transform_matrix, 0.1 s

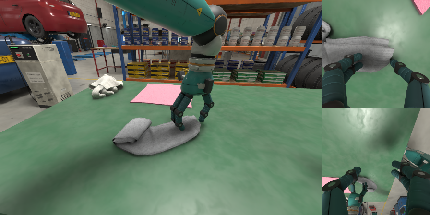R 392 -314 988, -1 30 -96, -100 -2 0, 70, tips 0 -44 145, 12 43 147, -12 43 147. L 511 -48 849, -2 4 -100, 52 -86 -5, 63, tips 0 41 145, 12 -39 147, -12 -39 146. Base. Head 6 29. Camera 199 9 1060, 87 9 -48, 10 -99 0
right matrix: 0.015 -1.000 -0.008 0.392 -0.955 -0.017 0.296 -0.314 -0.296 0.003 -0.955 0.988; gripper: 0.070; thumb: 0.000 -0.044 0.145; index: 0.012 0.043 0.147; middle: -0.012 0.043 0.147
left matrix: 0.857 0.515 -0.024 0.511 0.516 -0.856 0.039 -0.048 0.000 -0.046 -0.999 0.849; gripper: 0.063; thumb: 0.000 0.041 0.145; index: 0.012 -0.039 0.147; middle: -0.012 -0.039 0.146
base: 0.000 0.000 0.000
head: 0.101 0.498

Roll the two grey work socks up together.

right middle: -0.012 0.043 0.146
left matrix: 0.857 0.516 -0.023 0.512 0.516 -0.856 0.039 -0.048 0.001 -0.045 -0.999 0.843; index: 0.012 -0.040 0.146; middle: -0.012 -0.040 0.146
